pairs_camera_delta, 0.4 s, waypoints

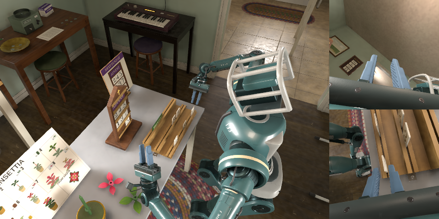R 183 -47 1467, -25 94 24, -90 -32 31, 20. L -77 154 963, -9 -99 -14, 72 4 -70, 30. Base. Camera 1893, 0 -68 -73

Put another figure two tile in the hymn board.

R: position x=+0 y=+23 z=+24 rotation rx=+0.0 ry=+0.3 rz=+0.4 | L: position x=+0 y=+0 z=+0
